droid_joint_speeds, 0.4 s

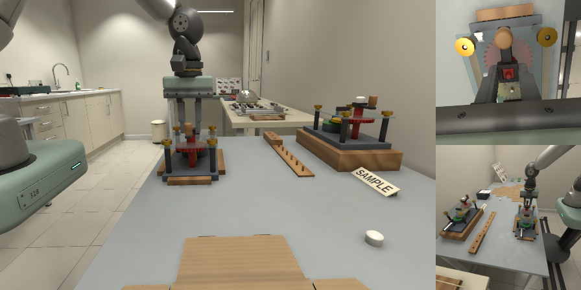R joints -73 31 -64 124 38 48 79, 416 137 918, 0 0 -100, -100 6 0, 25. Torso joints 492. Base. Camera 451 -409 1029, 5 96 -28, 100 -6 -1

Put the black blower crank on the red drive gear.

[0.00, 0.00, 0.00, 0.00, 0.00, -0.01, 0.00, 0.67, 0.000, 0.000, 0.000, 0.000]
